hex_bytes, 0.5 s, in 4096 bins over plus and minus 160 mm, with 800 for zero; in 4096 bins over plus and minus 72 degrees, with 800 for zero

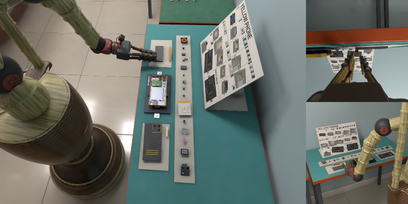R -28 788 732, 97 24 -7, 7 0 100, 18. Base. Camera 835, -3 86 50, 100 3 0

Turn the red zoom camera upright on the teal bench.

6877F88008009EC800D76800800800
